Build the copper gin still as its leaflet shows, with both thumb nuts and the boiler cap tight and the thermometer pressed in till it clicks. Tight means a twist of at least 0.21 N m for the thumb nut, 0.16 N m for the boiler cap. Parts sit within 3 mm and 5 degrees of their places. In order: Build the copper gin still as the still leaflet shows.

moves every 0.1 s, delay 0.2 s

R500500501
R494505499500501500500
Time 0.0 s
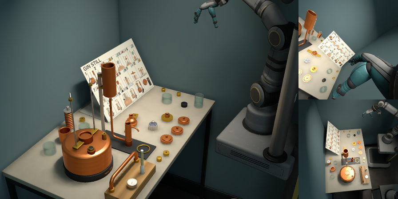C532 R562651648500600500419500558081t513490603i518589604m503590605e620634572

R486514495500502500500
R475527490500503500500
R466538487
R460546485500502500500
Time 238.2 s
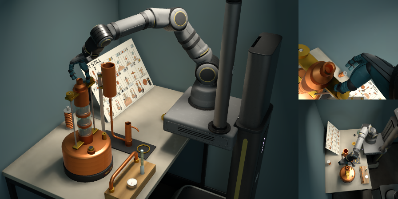C532 R434679578500600499412501548053t520501604i518567606m503567606e525632610

R523501501t486509501
R516501487t478503502
R509501486t475497503
R505502491t474493502
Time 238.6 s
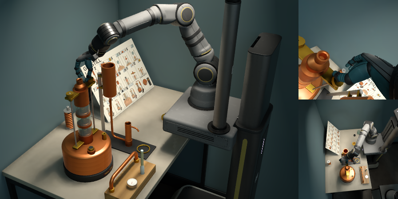C532 R440678580499600498413500549035t537519601i518567606m503567606e532627612

Rt479495501
Rt480499499
Rt484502498
R499500501t491502498
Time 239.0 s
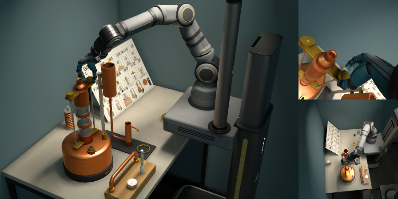C532 R442679577500600499412501548043t511511605i518567606m503567606e532628611

R494499497t501501500
R484499490t510499502
R477499491t510500502
R474499501t512504502
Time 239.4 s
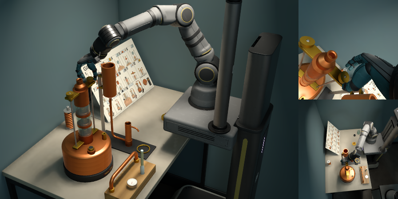C532 R441679577500600499412501548042t500512603i518567606m503567606e531628611

R482500518t514510501
R497500532t509511500
R513500533t504510499
R524499523t498506499
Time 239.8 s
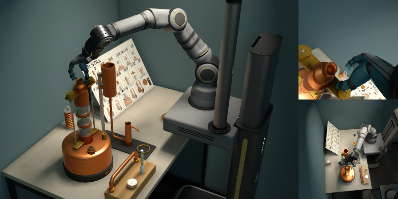C532 R434679577500600499412501548045t517509605i518567606m503567606e524632610

R526501505t495499500
R519501483t494492501
R505501470t493489501
R489501466t495485502
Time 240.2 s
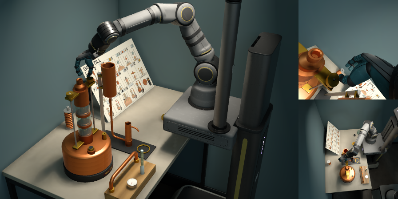C532 R440678584500600499412500548030t518524603i518567606m503567606e532628613

R479501475t502483502
R476501490t512484503
R484501506
R497501518t529497505
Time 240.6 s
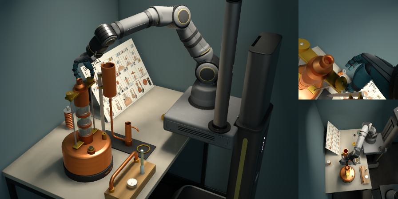C532 R438678578500600499412501548039t492515601i518567606m503567606e528630610

R511500521t530502504e519488512
R523501514t528503502
R524501499t523504500
R517502481
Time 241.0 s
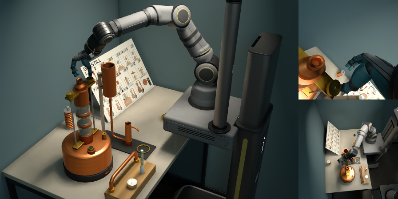C532 R435678582500600499412501547047t505507604i518567606m503567606e528630612

R503501469
R487501465t510496500
R476501475
R474502498t502505500
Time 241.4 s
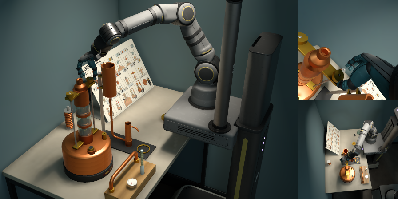C532 R441678579500600499412501547048t516506605i518567606m503567606e532627612

R485500518t492503501
R500499530t489502501
R514499530t490501500
R525499522t490500500
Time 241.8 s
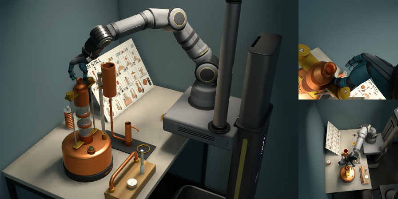C532 R434679578500600499412501548043t521511605i518567606m503567606e524632610

R527500505t487494500
R521501483t489489500
R503500471
R486500471t498495500
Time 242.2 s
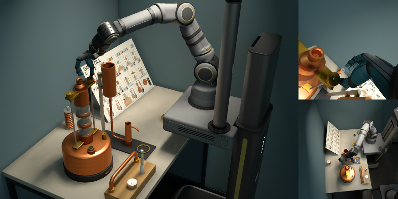C532 R440679583500600499412500548039t513515605i518567606m503567606e532627613

R477500482t503498500
R474500499t507503501
R483500518t507507501e490507507
R497500532t505509501
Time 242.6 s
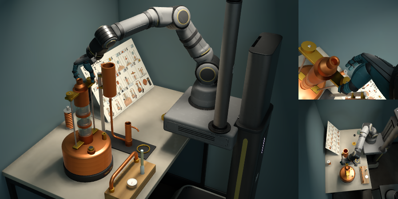C532 R438679575500600499412501548050t506504604i518567606m503567606e527630610

R512500533t501511500
R523500525t495511500
R525500510t489509500
R519500493t482503501
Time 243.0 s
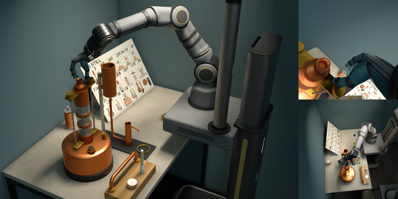C532 R435679580500600498412501548047t528507604i518567606m503567606e527631612

R513500485t477493502
R509500487t475485504
Rt475478504
R507500497t476473504
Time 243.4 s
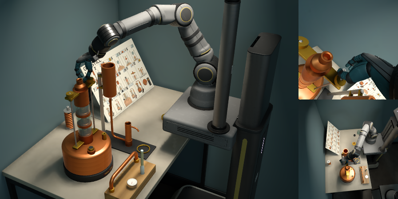C532 R440679578499600499413500549022t529532600i518567606m503567606e531628612

Rt474469502
Rt472468500
Rt471481494
Rt498500500
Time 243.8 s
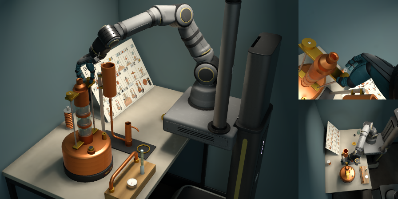C532 R441679576500600499412501548045t512509605i518567606m503567606e531628611

Rt511510503
Rt515513504
Rt511509502
Rt506504500
